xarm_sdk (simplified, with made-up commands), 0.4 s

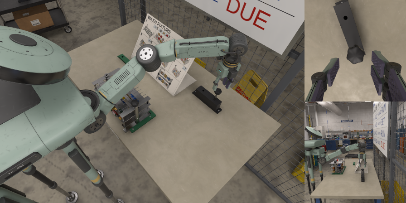R 809 -251 180, 0 0 -100, 94 -33 0, 54. Base. Camera 133 -537 958, 37 45 -81, 77 -64 0
arm.set_servo_cartesian([809.4, -251.1, 180.5, -179.8, -0.1, 70.8])
arm.set_gripper_position(379)
base.move(0.0, 0.0, 0.0)

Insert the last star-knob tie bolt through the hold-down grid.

arm.set_servo_cartesian([810.8, -247.9, 144.1, -179.9, -0.1, 60.3])
base.move(0.0, 0.2, 0.0)
